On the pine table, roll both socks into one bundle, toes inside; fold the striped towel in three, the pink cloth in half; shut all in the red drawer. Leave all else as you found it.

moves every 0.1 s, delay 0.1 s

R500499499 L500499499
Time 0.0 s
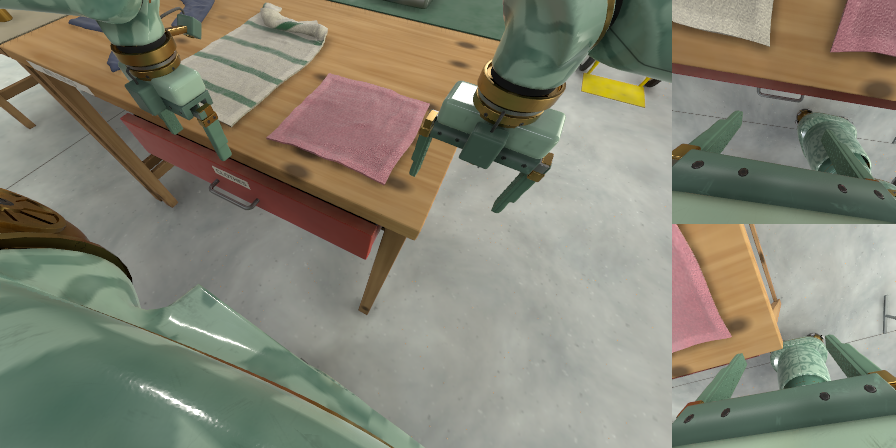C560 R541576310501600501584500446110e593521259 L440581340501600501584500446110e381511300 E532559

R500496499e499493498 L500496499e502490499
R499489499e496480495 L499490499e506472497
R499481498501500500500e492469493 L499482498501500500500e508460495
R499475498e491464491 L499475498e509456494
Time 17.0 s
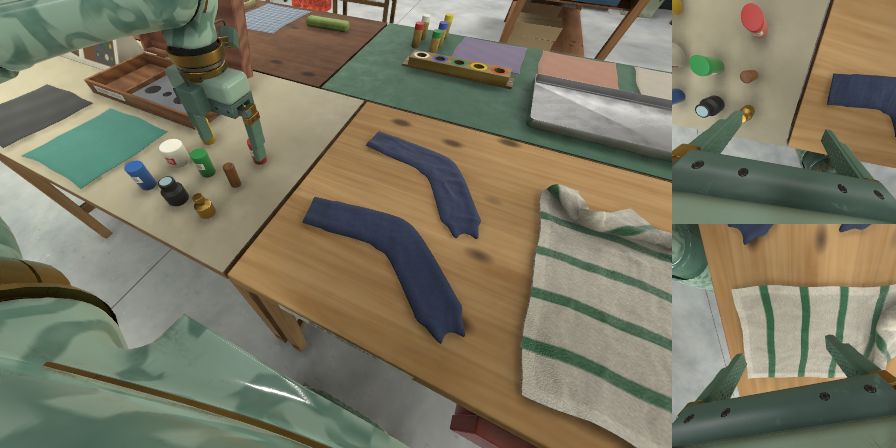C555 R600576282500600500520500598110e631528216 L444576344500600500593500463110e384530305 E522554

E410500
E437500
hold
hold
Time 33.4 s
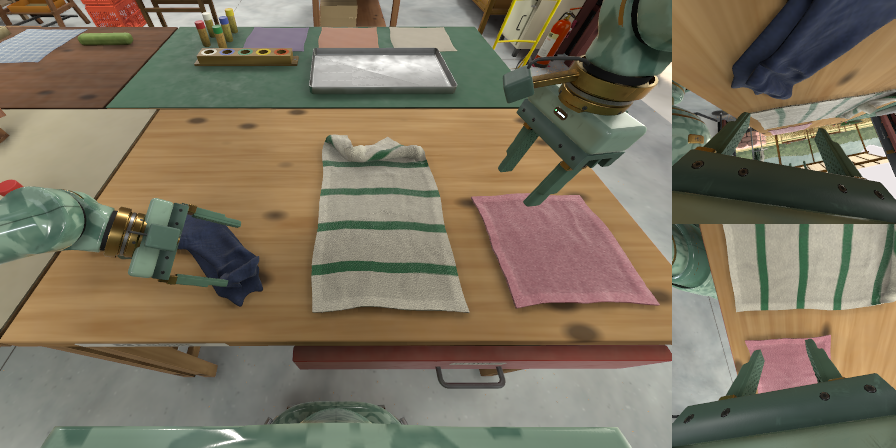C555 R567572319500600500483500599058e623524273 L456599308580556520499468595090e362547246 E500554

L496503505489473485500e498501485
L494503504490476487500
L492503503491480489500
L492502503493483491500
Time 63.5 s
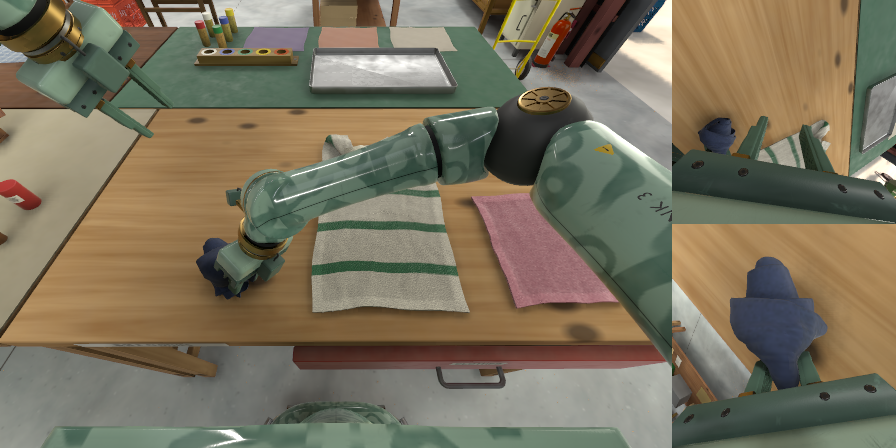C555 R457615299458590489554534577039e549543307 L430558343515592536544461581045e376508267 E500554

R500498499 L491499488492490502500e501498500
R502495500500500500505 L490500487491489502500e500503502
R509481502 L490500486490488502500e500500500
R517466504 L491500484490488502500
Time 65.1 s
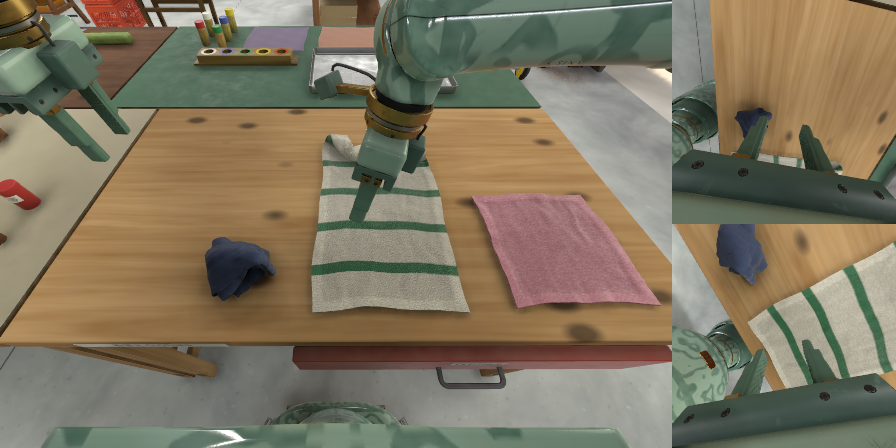C555 R515575316486599493522510597050e593514297 L422558327501600505507495600045e377507267 E500554

R550476516505487492500 L498499494497496500500
R548477515505488493500 L498499495498497501500
R539481512504491494500 L499499496498498501500
R529486509503493495500 L500499497
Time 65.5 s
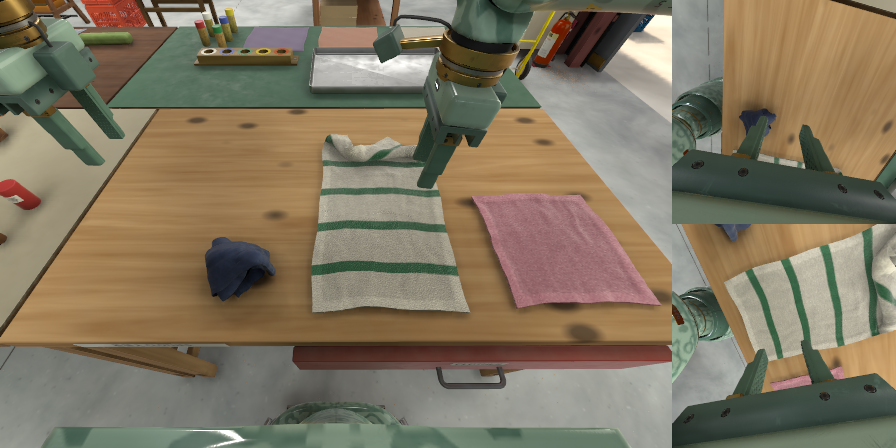C555 R535565322496600499505502600047e603511289 L421558325500600501501499600045e377506267 E500554

R516493505 L500500498499499500500
R505497501500499498497
hold
R500500500
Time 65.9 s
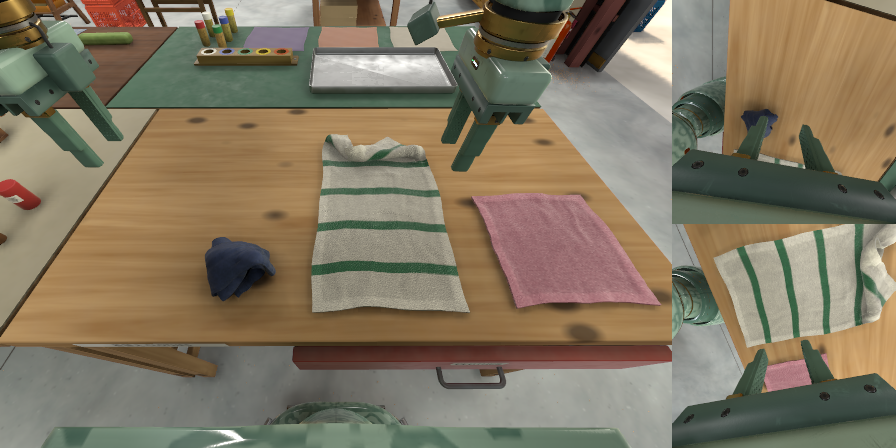C555 R541562324500600500500500600044e604510288 L421558324500600500500500600045e377506267 E500554

hold
hold
hold
B500496500
B500485500
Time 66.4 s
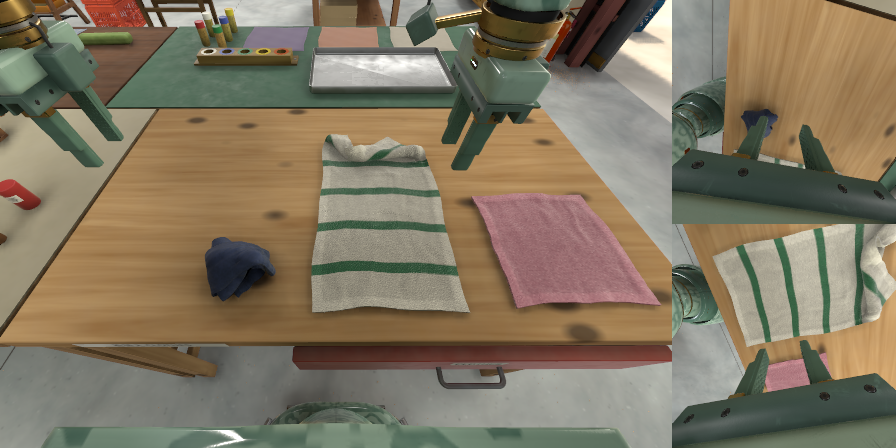C555 R541562324500600500500500600044e605510288 L421558324500600500500500600045e377506267 E500554

B500470500
B499459500
B499456500
B499460500
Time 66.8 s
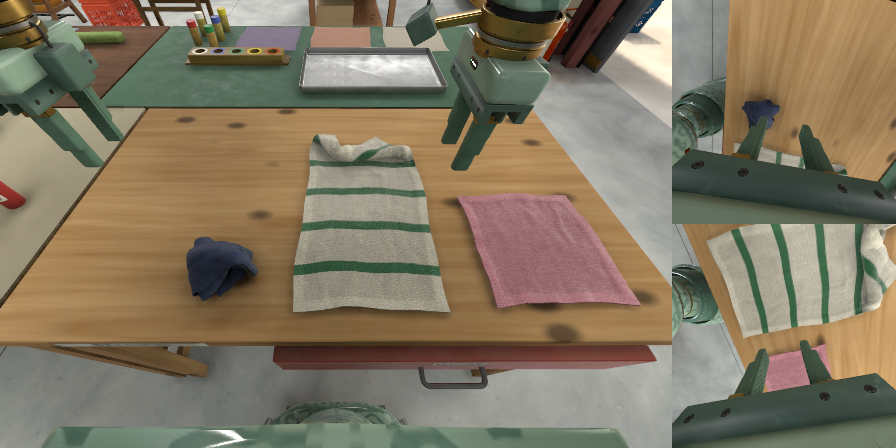C555 R541562324500600500500500600044e606510288 L421558324500600500500500600045e379506267 E500554

B500470500
B500486500
hold
hold
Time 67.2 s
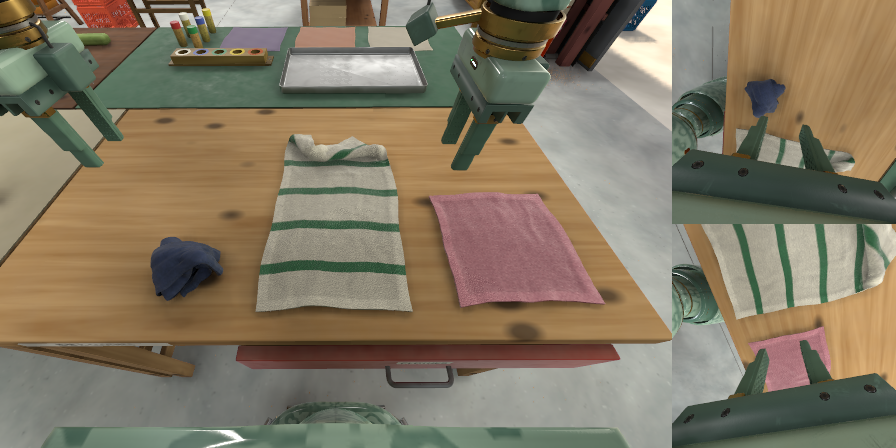C555 R541562324500600500500500600044e603510288 L421557324500600500500500600045e376506267 E500554

hold
hold
L501499500
hold
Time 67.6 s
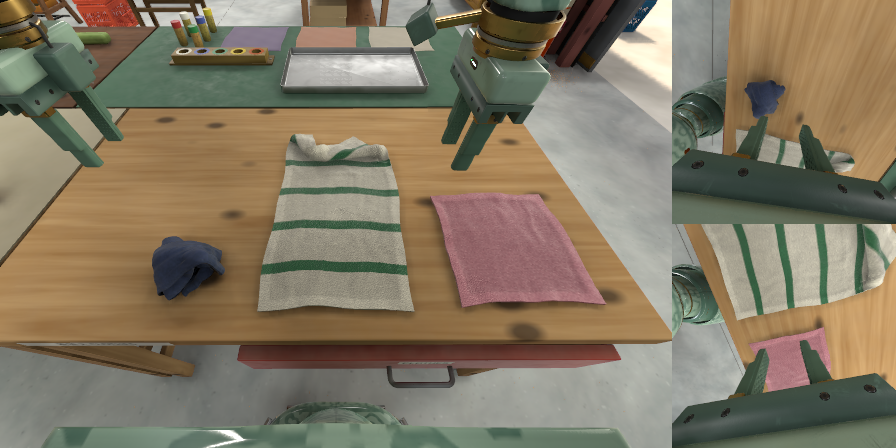C555 R541562324500600500500500600044e604510288 L421558324500600500500500600045e376506267 E500554

hold
hold
hold
R500501500 L500501500
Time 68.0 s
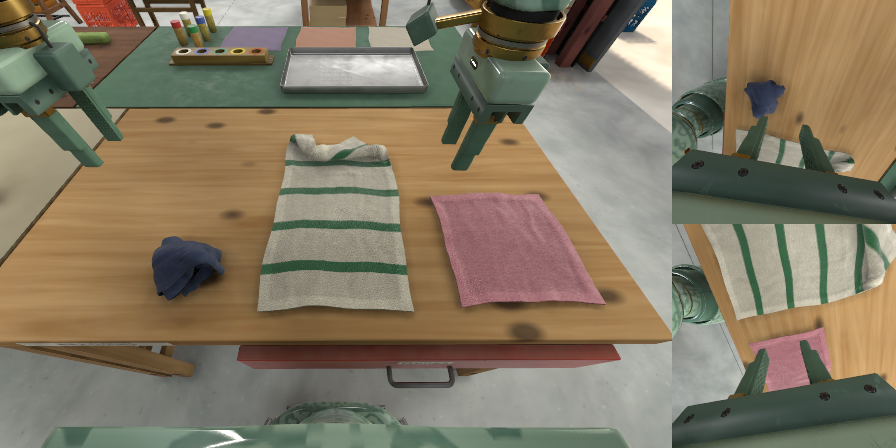C555 R541562324500600500500500600044e604510288 L421558324500600500500500600045e377506267 E500554

R500506500e501507502 L500506500e498511503
R500514500e502515505 L500514500e496524506
R500521501499500500500e502521507 L500521501499500500500e495531507
R500525501e503525508 L500525502e495534508
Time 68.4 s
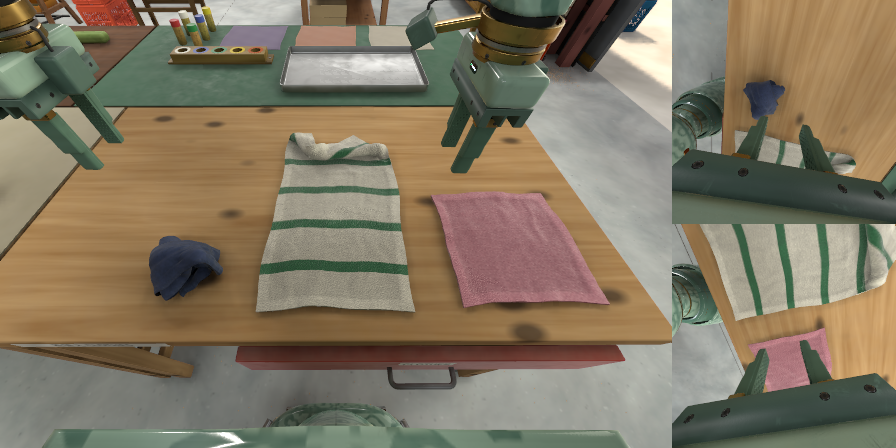C555 R541563323500600500500500600044e605512288 L421558323500600500500500600045e375511267 E500554

R501526500e504526508 L500527500e494536508
R500523499e503523507 L500523499e495531506
R500520499e503521507 L500520499e496528505
R500521499e503522507 L501520499e496530506
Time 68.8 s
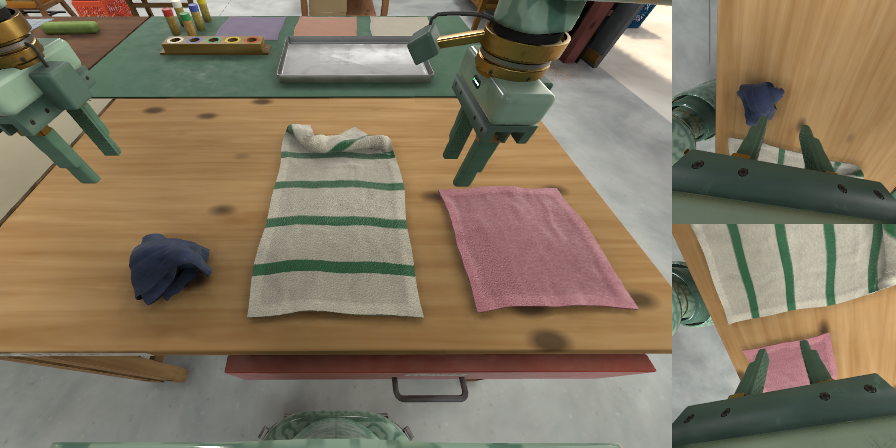C555 R541564318500600499500501600044e606513286 L421560318500600499500501600045e373515265 E500554

R500521500e503522507 L501520500e496530506
R500521499e503522507 L500521499e496531506
R500520498e503521507 L500520498e495532506
R500517498e503519506 L500517499e496529506
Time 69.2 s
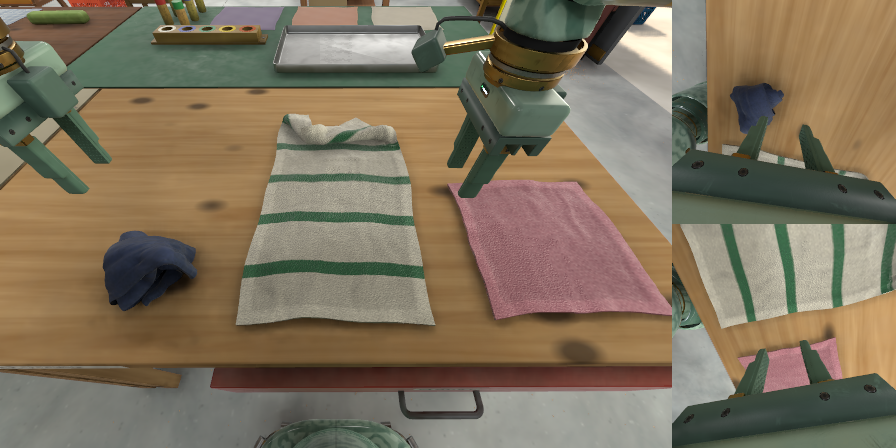C555 R541563312500600499500501600044e608513284 L421559312500600499500501600045e371519262 E500554

R500511498e502515505 L500511498e497525506
R500503498501500500500 L500504498501500500500e497518503
hold
L500499498
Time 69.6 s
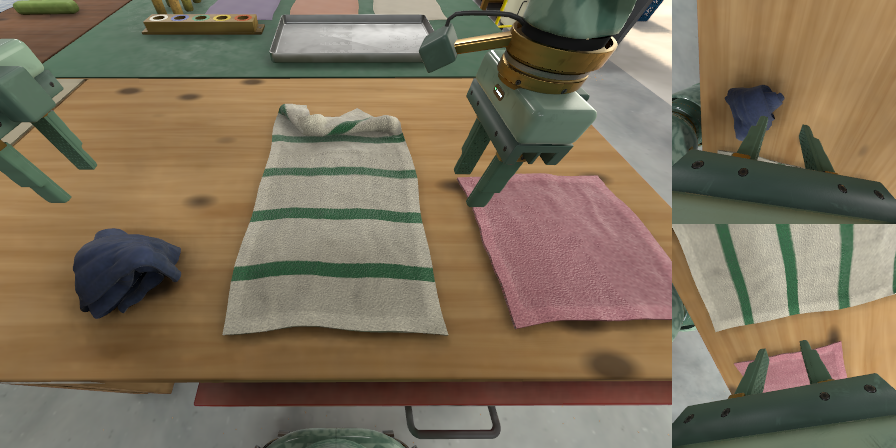C555 R541560308500600500500500600044e608509280 L421556308500600500500500600045e370519259 E500555

R501501499
hold
R500501500 L501500501
R497501506500501501500 L505501506501503501500
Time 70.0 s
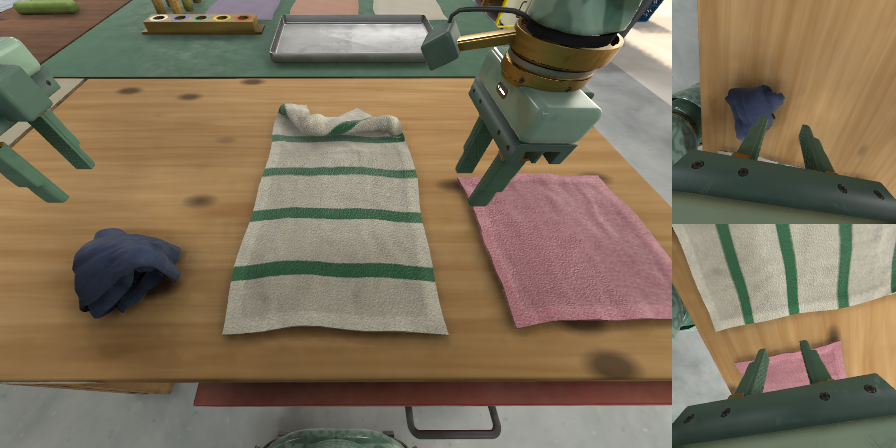C555 R541560308500600500500500600044e608510281 L421556308500600500500500600045e370519260 E500554

R494501515501503503500 L511503515502506503500
R490503527502506505500 L518504526503510505500
R487504535502508507500 L524505535503514506500
R486504540502508509500 L528506539504516506500
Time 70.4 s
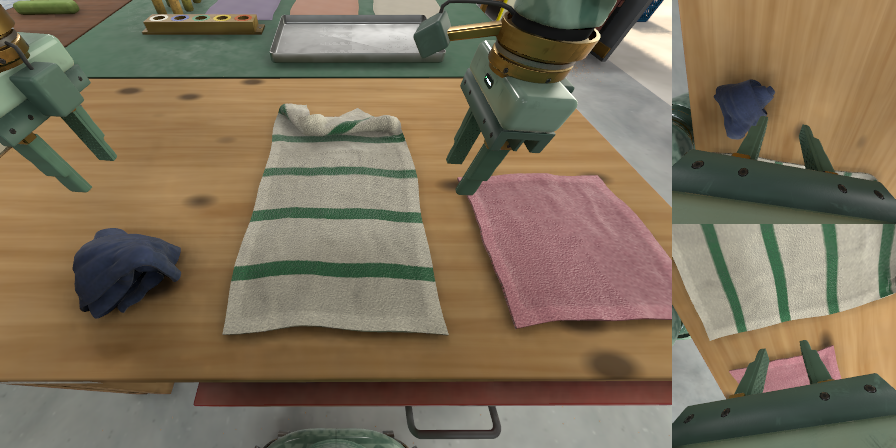C555 R538562317495600502507499600044e605513285 L427557317495600503512497599045e377516271 E500554

R485504541503508509497 L529506540505516506500
R485504540503509508500 L528505540505516506500
R485503540503509508500 L528505540505516506500
R485503541504509509500 L528505541505517507500
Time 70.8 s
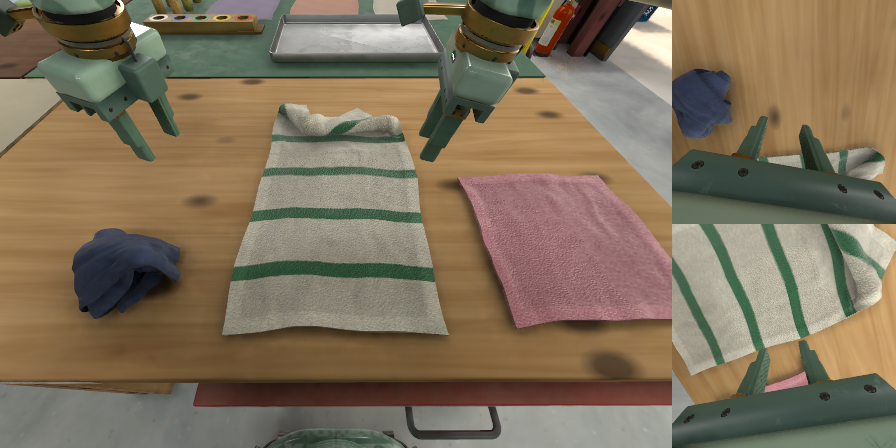C555 R531564334483598506520497598041e599518291 L440560334487598511536494593045e392513285 E500554

R485503541504509509500 L529505541505517507500
R485503541503509509500 L529505541505516506500
R485503541503509509497 L529505541505516506500
R486503541504509508500 L529505541505516506500
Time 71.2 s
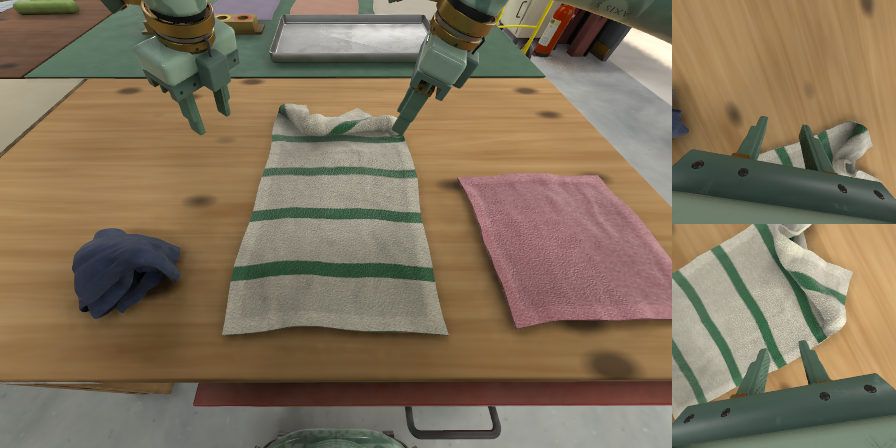C555 R525566352472595513533497594041e591524296 L453562352481596521558494581045e410512295 E500554

R486503541504509508500 L529504541506517506500
R485503541504509509500 L529504541506517506500
R485503541503509509500 L529505541505516507500
R486503542503509508500 L530504541505516507500
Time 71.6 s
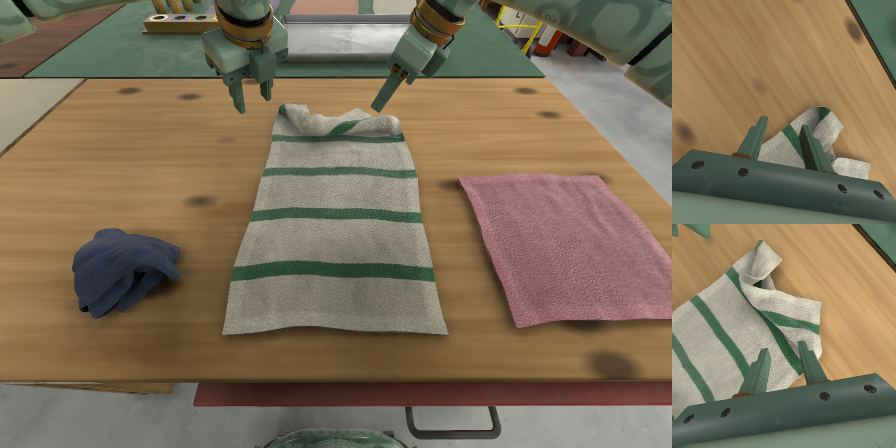C555 R518568370463590521545498589038e579529301 L466565370478592533577495563045e430516301 E500554

R486502541504509508497 L530504540505517506500
R488502534504508507500 L525503534505514505500
R491501525503506505500 L518501525504510504500
R495500514502504503500 L510499514503506502500
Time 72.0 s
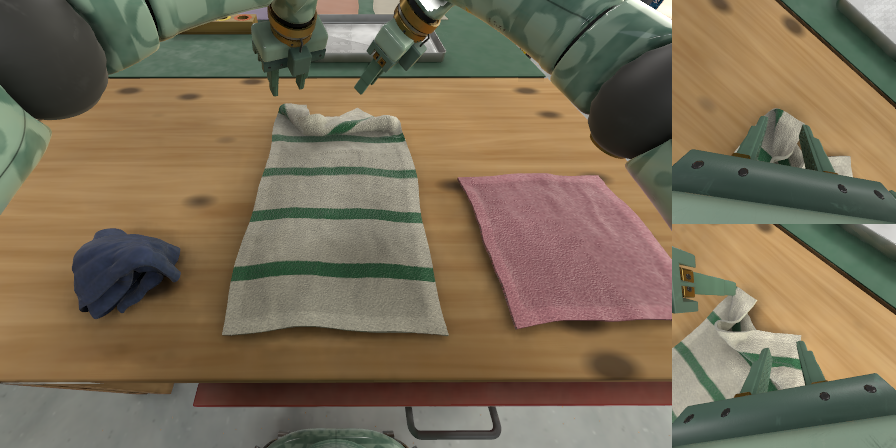C555 R513569386456585529555501583035e563531304 L478567386478588543589500545045e450522302 E500554

L503499505
R499499501
hold
hold
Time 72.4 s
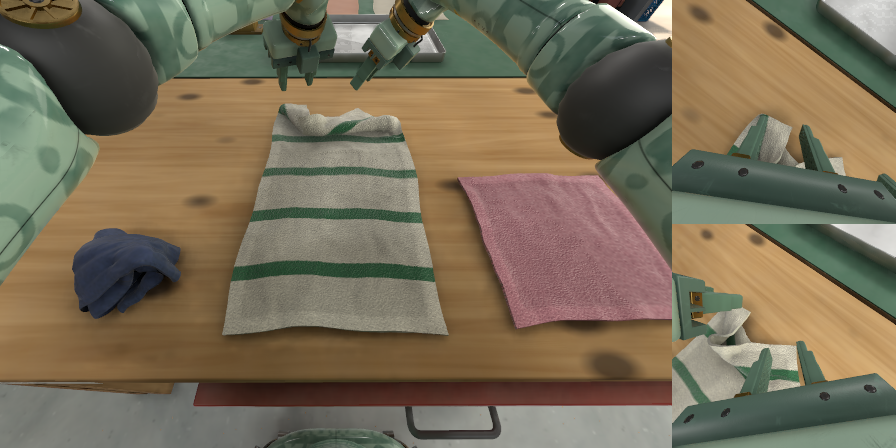C555 R512569389455584531557500582035e561532304 L479567388479587545591500542045e452523302 E500554

hold
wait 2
L500498499
hold
hold
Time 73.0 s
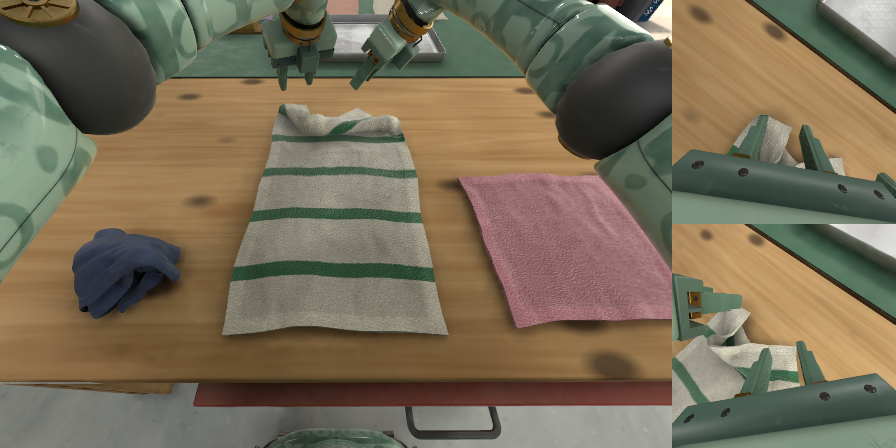C555 R512569389455584531557500582035e561532304 L479567388479587545591500542045e452523302 E500554

hold
R499505499500499500500 L500506500500502500500
R498513499 L500513500500503500500
R497521499500498501500 L500521500499505500500
R497526499501497501500 L500527500499507500500
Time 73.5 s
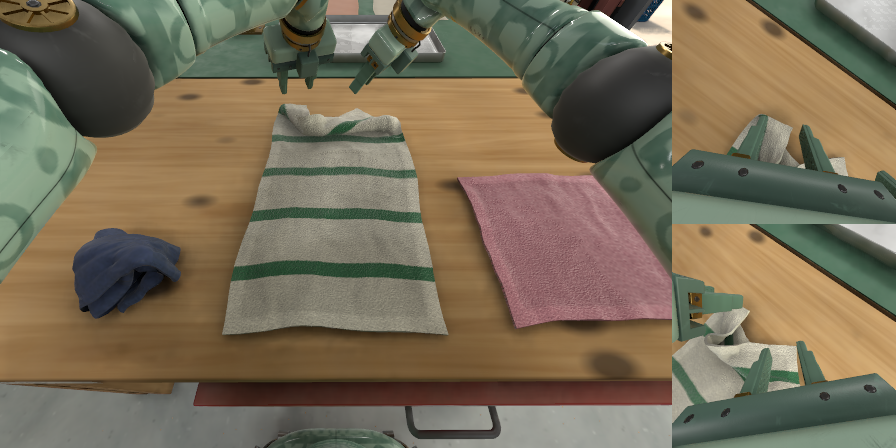C555 R511573389455584530556501583035e561535304 L479571389480587546592500539045e450526303 E500554

R497527499 L501527500499507500500
R497524499501498500500e499510500 L501524500499505499500
R498519499 L501519499
R499513499500499500490 L500514499500501500490
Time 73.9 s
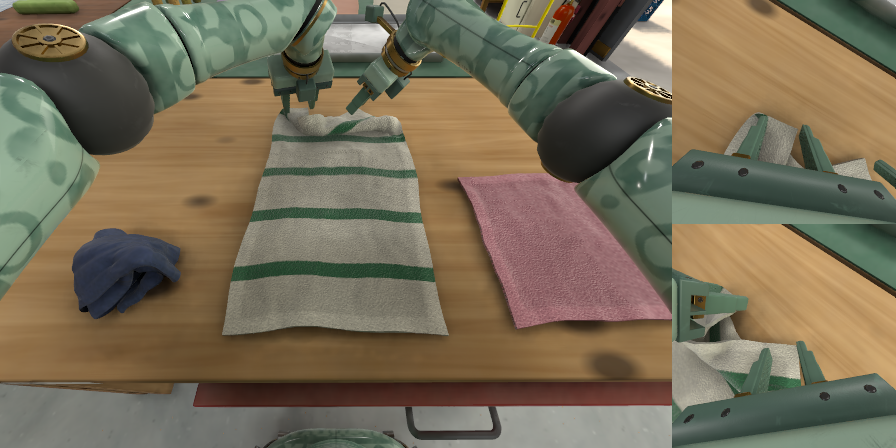C555 R510585389453583529553500585035e561540304 L480582389485588546595500531045e447531304 E500554

R499507499 L499509499
R500505499499500500492 L499509499499500499490
R499505499 L499509499499500499490
R499505499499500500492 L500509500499500499490
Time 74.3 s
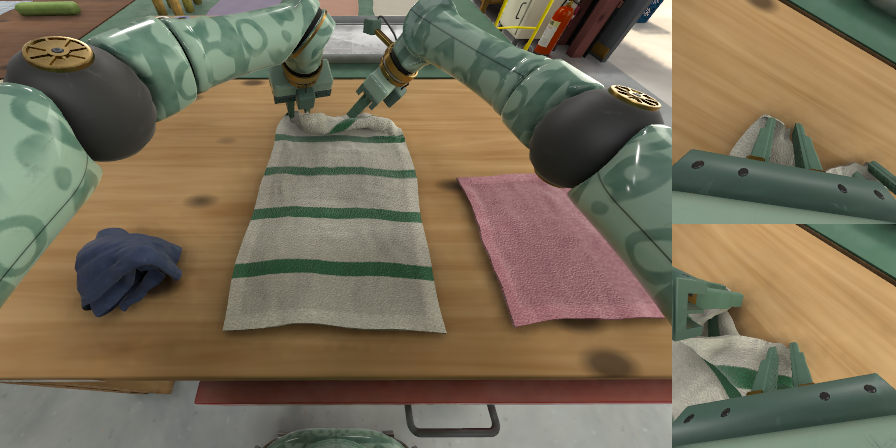C555 R510587389452583529553500585017e561541305 L479583389484587547595501531025e446531305 E500554

L499509500499500499490
R500505499499500499495 L500509500499500499492
R499505499499500499495 L499509499499500499492
R500505499
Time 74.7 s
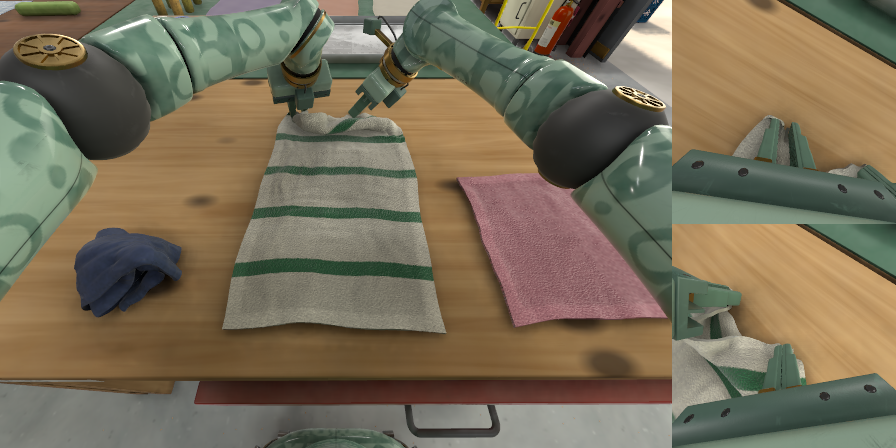C555 R509587388452583529553500585000e562541305 L478583389484587547595501530007e445531305 E500554

L499509500
R499505499
L499509499
L499509499498499499500
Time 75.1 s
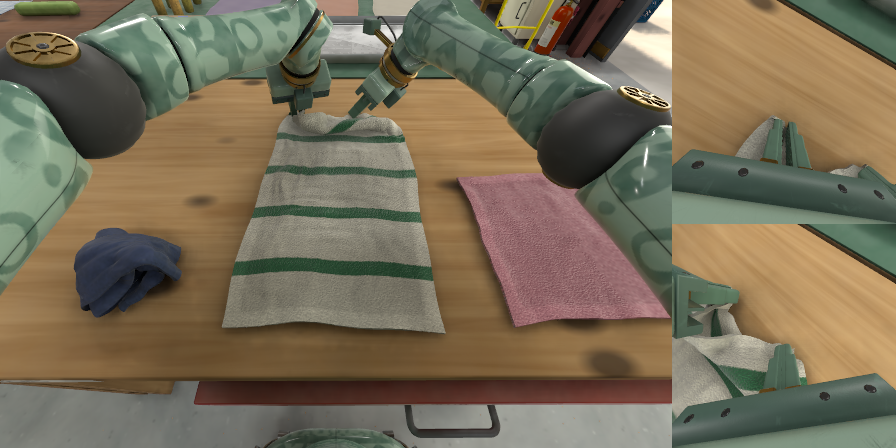C555 R509587388452583530553500585000e563541305 L478583389484587547595501530007e444531305 E500554

hold
hold
R500501500499500499513 L499504500
R501496500499501499527 L498498500499499498500
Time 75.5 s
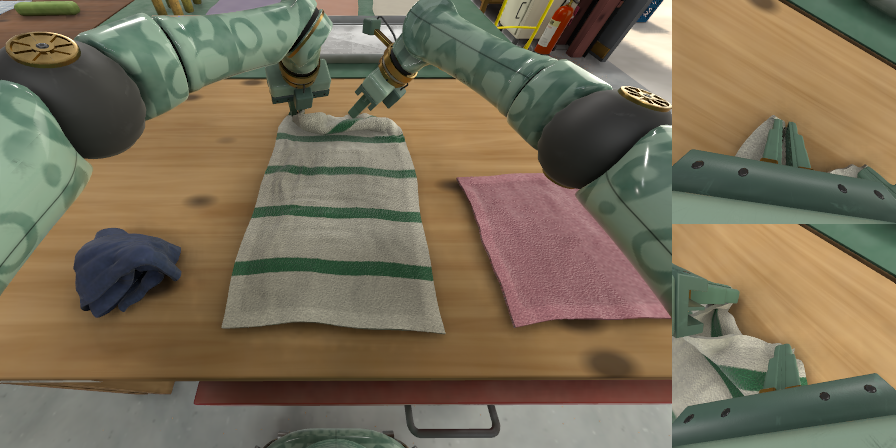C555 R509586388452583529553500585000e563541305 L478583389484587547595501531007e445531305 E500554

R502492500498505498500 L495494502501497493500
R502490500497510497506 L493490503503494488500
R501491499497513497500 L493489503504492485500
R502494498497513497507 L494491503504492484500
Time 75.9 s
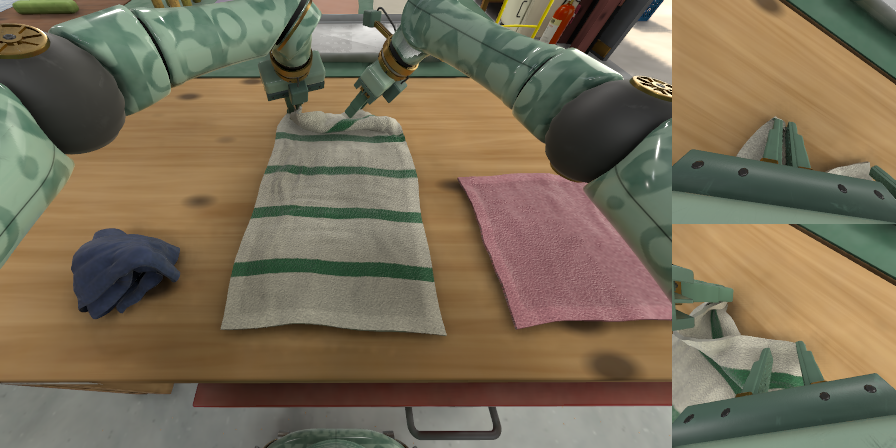C555 R510583387458585532562501579033e564537304 L476580390492587548592488536006e436529304 E500554

R503495499497513496500 L494494504504492484500e474508499
R501496499497512496504 L493494504504493485500
R500496498497509497500 L494495503503494488500
R501498498498507498500 L497495502503496492500
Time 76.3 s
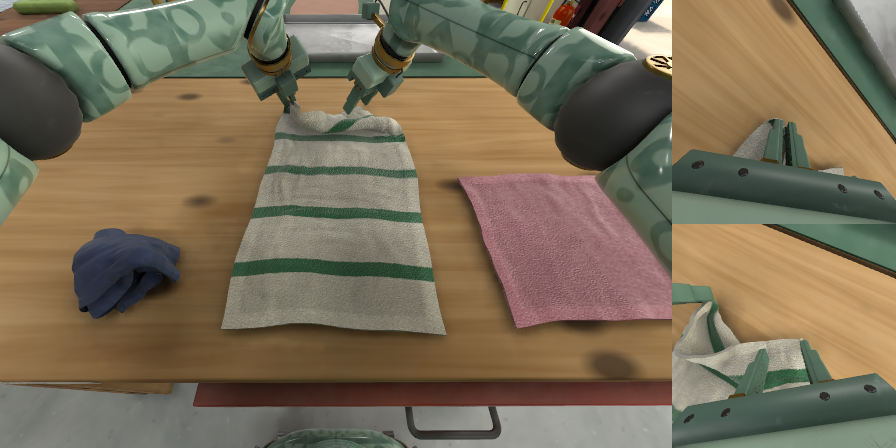C555 R511581387470589535576500565044e562534304 L473577391506584553582465545006e426532303 E500554

R501499499499504499500 L499498500502498496500
hold
hold
hold
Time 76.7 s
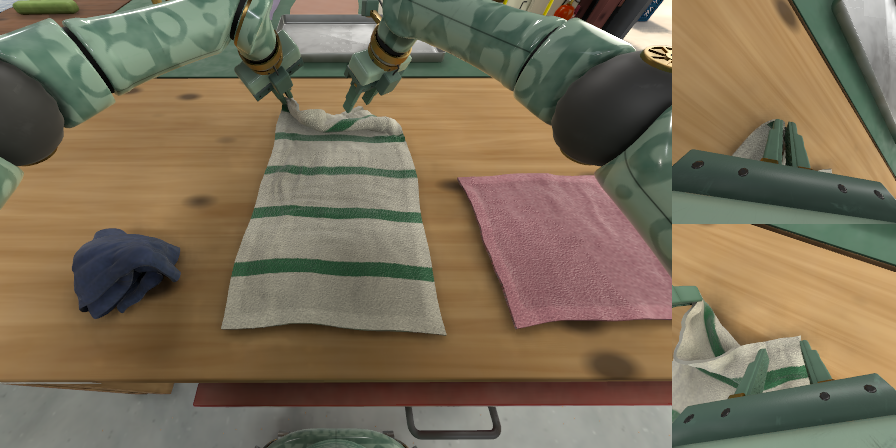C555 R511581387473589535579500562044e561533304 L473576392509583555579460547006e424532303 E500554

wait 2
R500500499 L501500500
L501501500
R500500499
hold
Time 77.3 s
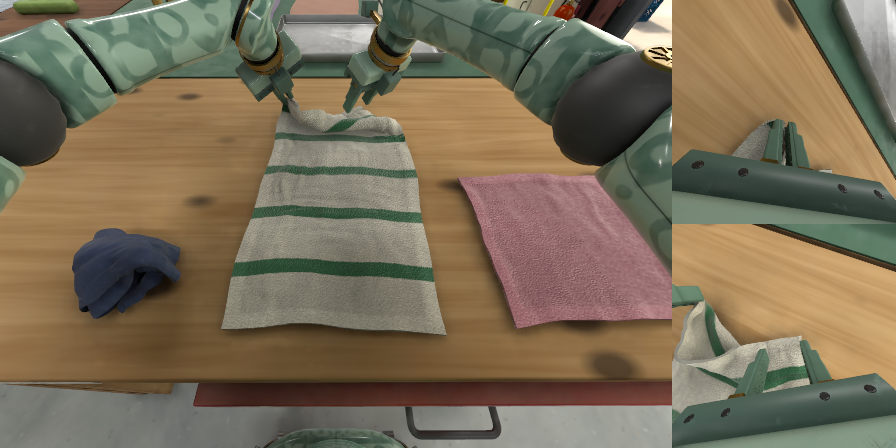C555 R511581387473589535579500562044e561533304 L473577392509583555579460547006e425533303 E500554

hold
R499502499499503500500
R498504500497506499503
R498508501495510497500
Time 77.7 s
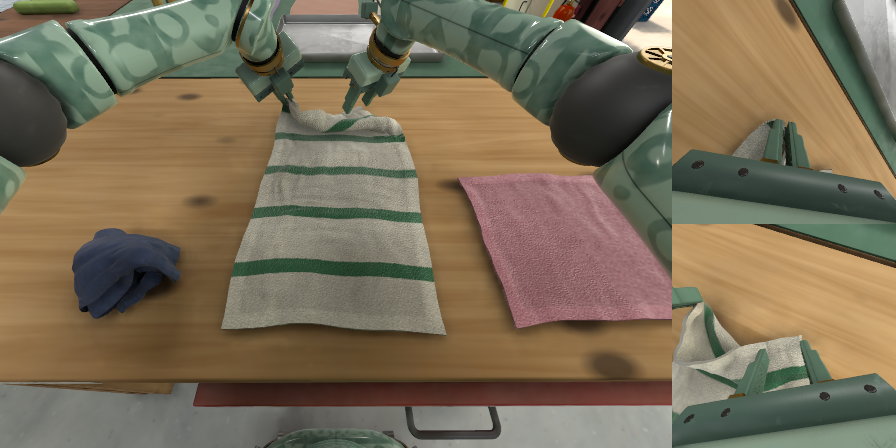C555 R511582387475590535582501558048e559533304 L473577392509583555579460547006e424533303 E500554

R497511501495512496500
R498513500497508497500
R499512499498504499491 L500499499
R500508499
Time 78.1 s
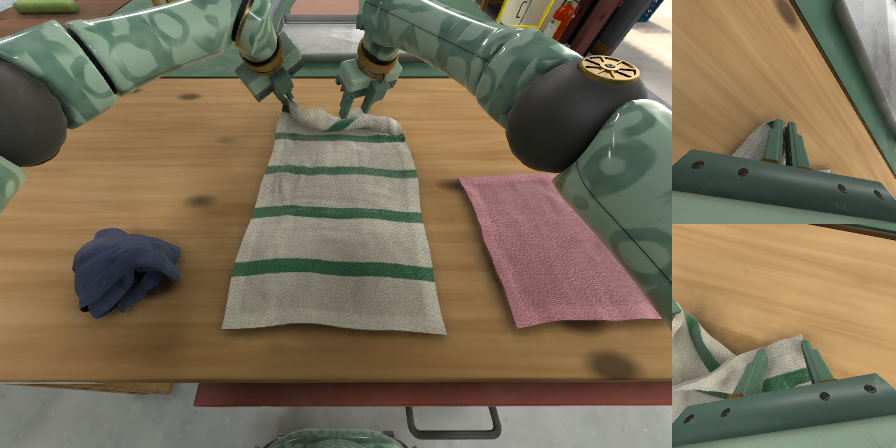C555 R510586388482593533588500547046e550535304 L473576392509583555579460547006e424533303 E500554

R499506499500500500490
R498506499500500500490
R498506498499500500490
R498506498499499500490
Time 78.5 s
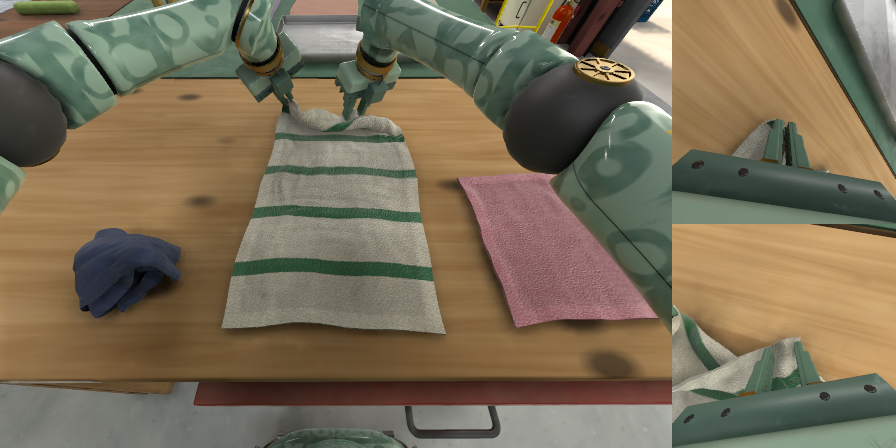C555 R510586388483593533589500546026e550535304 L473577392509583555579460547006e424533303 E500554

R497506498499499500490
R497506498499500500491
R497506498499500500492
R497506498499499500494
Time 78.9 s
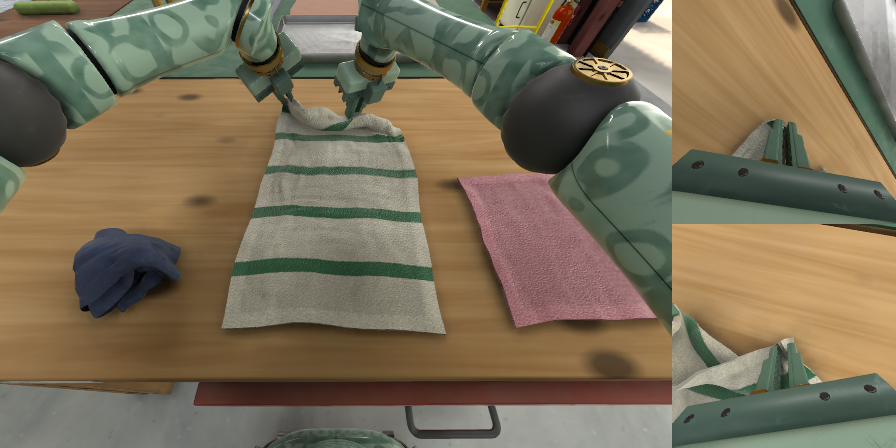C555 R509586387483593533589499546009e550535304 L473577392509583555579460547006e424533304 E500554

R497506498499499501495
hold
R497506498
hold
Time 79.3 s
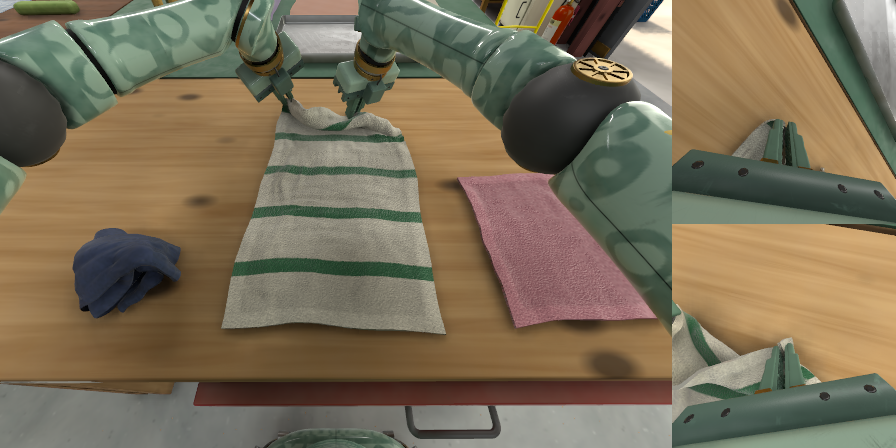C555 R509586387482593533588500547005e550535304 L473576392509583555579460547006e424533303 E500554

hold
hold
R501500501501501500500 L499499501500498498500
R504494504502503501500 L498499503500495496500
R508485509504506503500 L497498505501492493500
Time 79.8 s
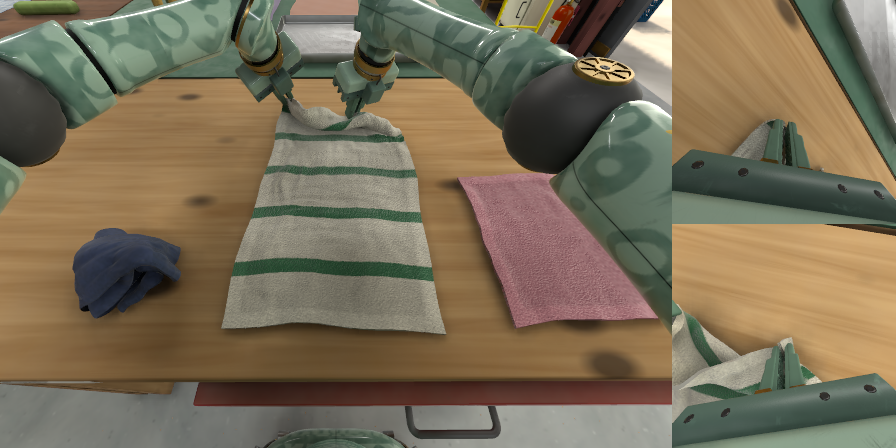C555 R509586387483592534589500546005e551534304 L472576392510583555577459549006e424533303 E500554

R512479512506508503500e514487499 L497497505501489491500
R514482513507509503500 L496497506501487490500
R514489513507510504500 L496499507501487490500
R514494514507510504500 L496502508501486490500
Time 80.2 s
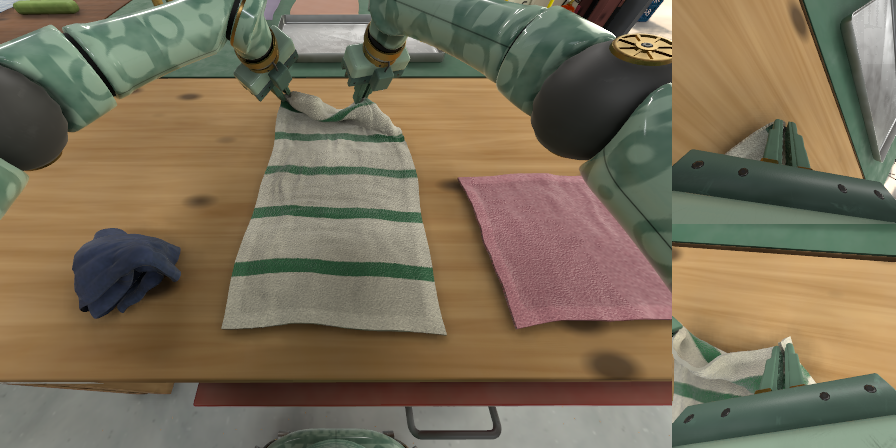C555 R514579393484588544594500534005e557530304 L471576395511581558561449560006e424535303 E500554

R514496514507510504500 L495502507502486490500
R513501514507510504500 L495504507502487490500
R513506513507510503500 L496508507501488490500
R512512511506509502500 L497513505501489492500
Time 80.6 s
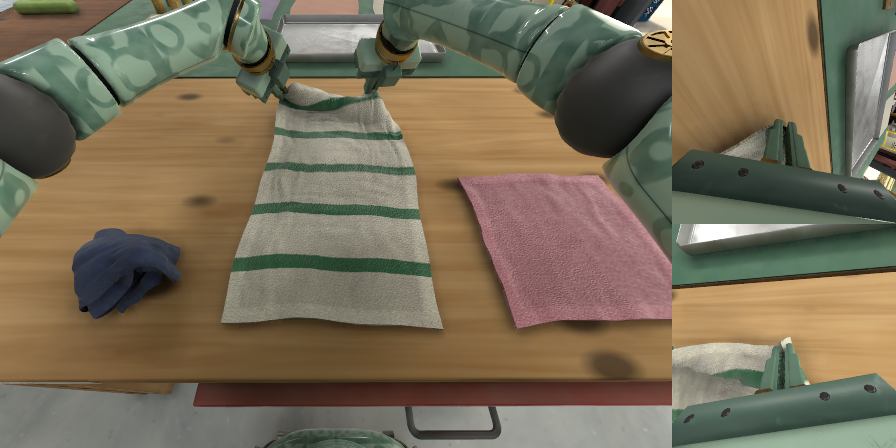C555 R520579399486582556598503520005e561532304 L469577399512578561539440570006e424538303 E500554

R509514508505506502500 L497514504501491494500
R505509504503503501500 L498509502
L499502500501499499500
hold
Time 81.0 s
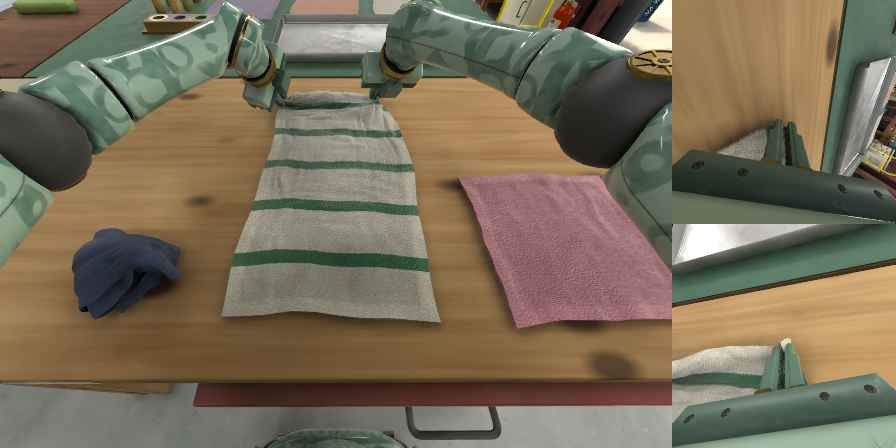C555 R523583402489578561599504513005e562534304 L468582400512577563527437572006e424541303 E500554

hold
R507501500500500500522 L498499502499500501511
R512503500500500500533 L498499505500500501518
R516503503503499499500 L499498511504499498500
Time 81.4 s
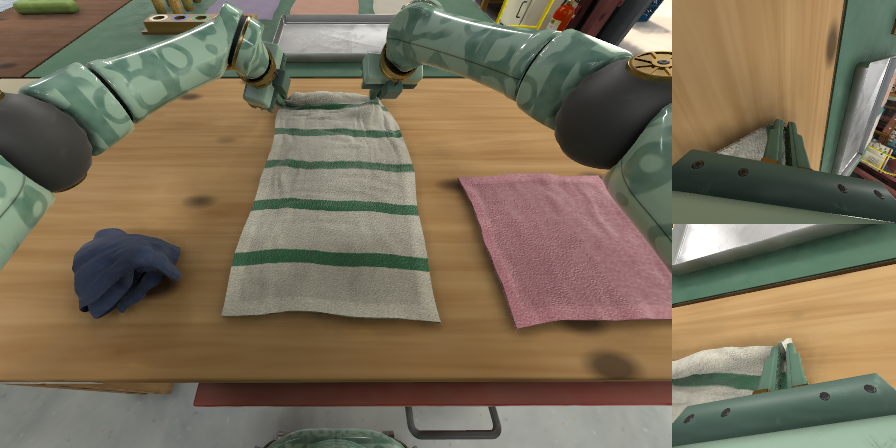C555 R525584403489578562599505512037e565534304 L468581401512576563527436572021e426541303 E500554

R516500507505497497500 L498500516507497496500
R515489508506494495500 L498491518507495495500
R512476505506490493500 L499479514505495495506
R506467498504487491500e512481497 L500470503501496496500
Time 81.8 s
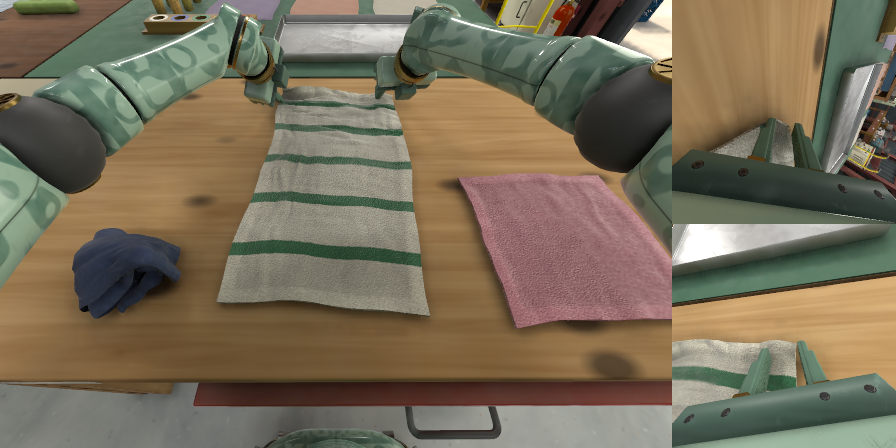C555 R532581405488574566598498520038e571533303 L467578407512571570518429568030e429541304 E500554

R500467490501486490503 L502469491495497496500
R497475486498485492500 L502477485492498496500
R495486483497484494500 L504488482490499497503
R494494481496483495500 L505496480488499497500
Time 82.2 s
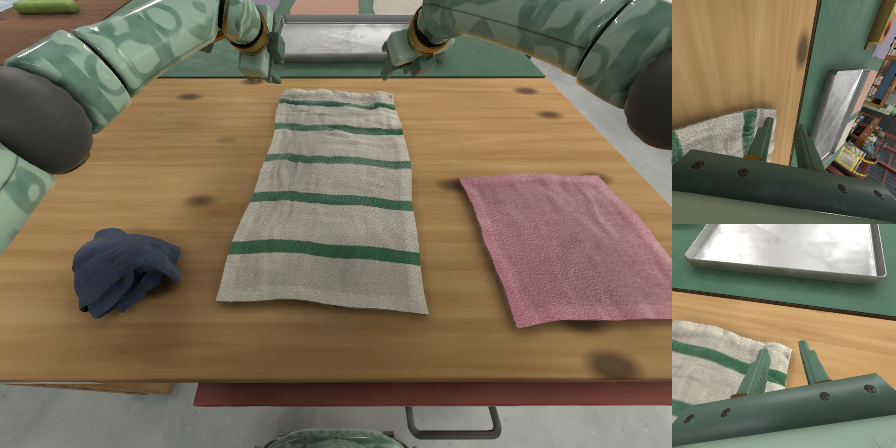C555 R532570401483576563590486541041e576527302 L468568404514575565511434574033e428534304 E500554

R494498479495483496500 L504498479488500496500
R494500478494483497500 L504500478488500496500
R495501478494483497500 L504501478488500496500
R495501479495483496500 L505501478488501497500
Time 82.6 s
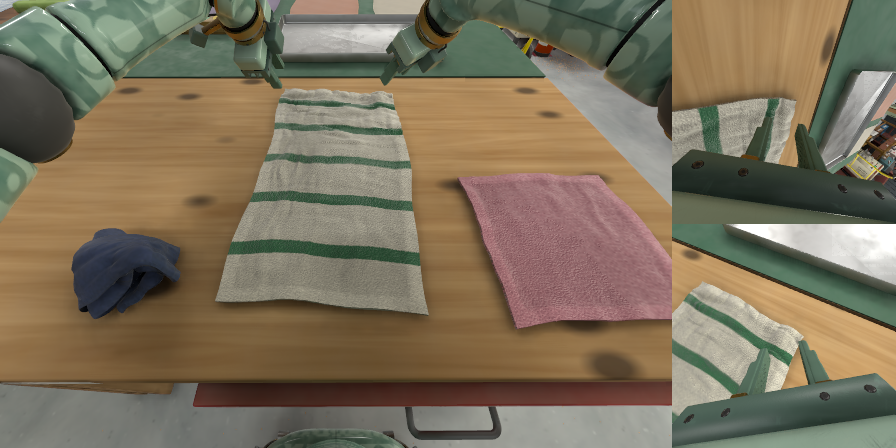C555 R529569392473582551575485564041e580527301 L470567395519585550508448585033e426531303 E500554

R494500478495482496500 L505501477487501497503
R494500478494483497500 L505500477487500496500
R495501478494483497500 L505500478487500496500
R495501478495483496500 L504500478488500497500
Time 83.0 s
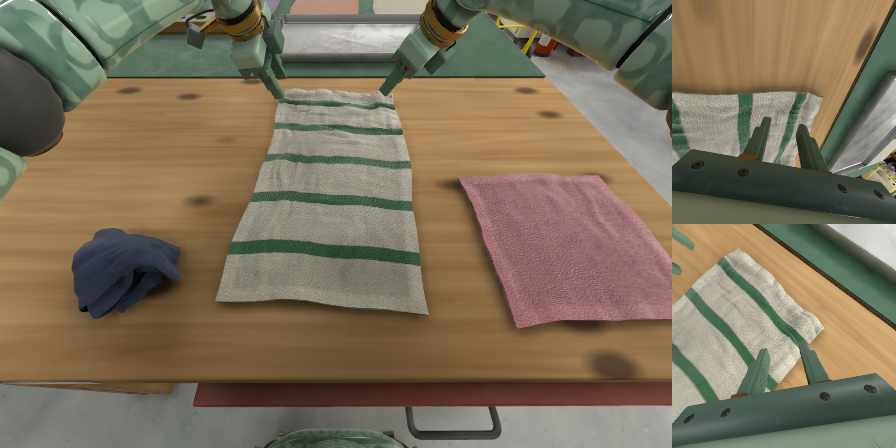C555 R527570383466587535555488583041e582528300 L472568385524591533506465593036e426529303 E500554

R496501478495483496500e498497500 L505500478488500497500
R496501477494483496500 L505500477487500496500
R495500477494483497500 L505500477488500496504
R495501478494483497500 L504501478488500496500
